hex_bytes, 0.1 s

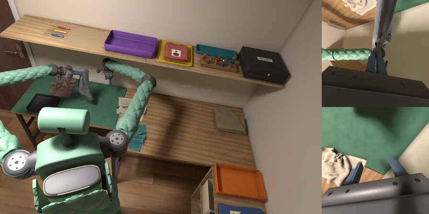R -300 1356 1517, 0 100 0, -59 0 81, 69. L -483 1140 1333, 75 44 50, -56 1 83, 4. Base. Camera 1547, 11 73 68, 99 -15 0

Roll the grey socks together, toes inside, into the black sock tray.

7ED8158008008008005E67FC80B809800800800FC67E4813800
